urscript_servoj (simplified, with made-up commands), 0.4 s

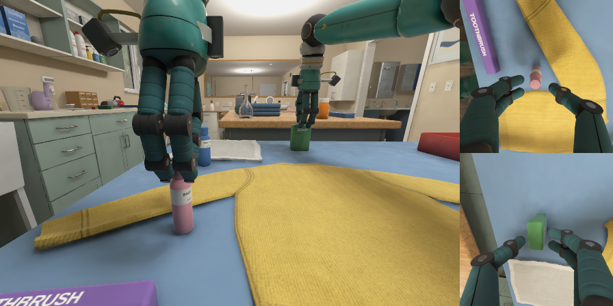R joints 109 51 -59 42 -105 89 25, 727 -317 97, 19 -4 -98, -96 18 -19, 36, tips 0 -26 145, 12 27 146, -12 27 146. L joints 127 46 -82 117 -78 82 87, 384 8 89, 0 1 -100, 98 -18 0, 39, tips 0 29 145, 12 -27 146, -12 -27 146. Torso joints 375. Base. Head -8 15. Camera 186 -13 146, 96 -14 -26, -14 -99 0
right: servoj([1.8966, 0.8838, -1.0232, 0.7356, -1.8309, 1.5595, 0.4381])
right: rq_move(182)
right: set_thumb([0.000, -0.026, 0.145])
right: set_index([0.012, 0.027, 0.146])
right: set_middle([-0.012, 0.027, 0.146])
left: servoj([2.2110, 0.8005, -1.4343, 2.0417, -1.3575, 1.4372, 1.5233])
left: rq_move(177)
left: set_thumb([0.000, 0.029, 0.145])
left: set_index([0.012, -0.027, 0.146])
left: set_middle([-0.012, -0.027, 0.146])
set_torso([0.375])
set_base([0.000, 0.000, 0.0000])
set_head([-0.1407, 0.2606])

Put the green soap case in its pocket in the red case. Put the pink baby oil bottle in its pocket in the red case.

right: servoj([1.8765, 0.8716, -1.0268, 0.7155, -1.8341, 1.5309, 0.4306])
right: rq_move(168)
right: set_thumb([0.000, -0.031, 0.145])
right: set_index([0.012, 0.030, 0.147])
right: set_middle([-0.012, 0.030, 0.147])
left: servoj([2.1733, 0.7863, -1.4617, 2.0534, -1.4121, 1.4088, 1.5403])
left: rq_move(179)
left: set_thumb([0.000, 0.028, 0.146])
left: set_index([0.012, -0.027, 0.147])
left: set_middle([-0.012, -0.027, 0.147])
